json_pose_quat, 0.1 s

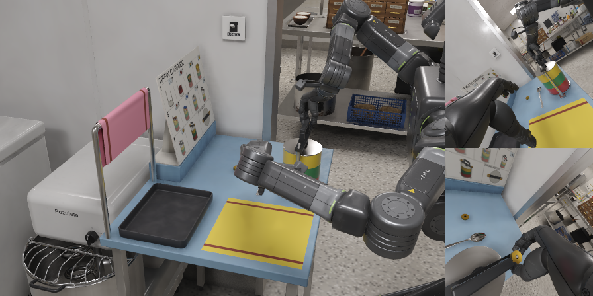R 377 -111 1019, 0 0 -100, 58 -82 0, 20, tips 15 28 124, 24 62 126, 7 62 125, -10 42 56, -22 42 51. L 449 249 1029, 9 -49 -86, -15 85 -50, 96, tips 15 12 123, 21 -106 124, 4 -106 125, -13 -107 122, -28 -104 102. Base. Camera 234 1314 1642, 26 -85 -45, -96 -29 0
{"right": {"position": [0.377, -0.111, 1.019], "rotation": [0.000, -0.953, -0.302, 0.000], "gripper": 0.020, "thumb": [0.015, 0.028, 0.124], "index": [0.024, 0.062, 0.126], "middle": [0.007, 0.062, 0.125], "ring": [-0.010, 0.042, 0.056], "little": [-0.022, 0.042, 0.051]}, "left": {"position": [0.449, 0.249, 1.029], "rotation": [0.024, -0.085, 0.962, -0.259], "gripper": 0.096, "thumb": [0.015, 0.012, 0.123], "index": [0.021, -0.106, 0.124], "middle": [0.004, -0.106, 0.125], "ring": [-0.013, -0.107, 0.122], "little": [-0.028, -0.104, 0.102]}, "base": [0.000, 0.000, 0.000]}

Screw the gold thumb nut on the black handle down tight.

{"right": {"position": [0.378, -0.112, 1.019], "gripper": 0.004, "thumb": [0.017, 0.044, 0.120], "index": [0.023, 0.055, 0.123], "middle": [0.006, 0.057, 0.123], "ring": [-0.010, 0.043, 0.056], "little": [-0.021, 0.042, 0.051]}}
